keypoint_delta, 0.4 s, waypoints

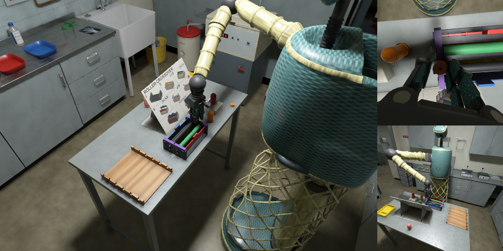R 47 996 1101, 0 100 0, -82 0 -58, 35. Base. Camera 1105, 0 70 72, 100 0 0

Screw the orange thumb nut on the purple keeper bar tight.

R501500501460500523538500477 B500500500
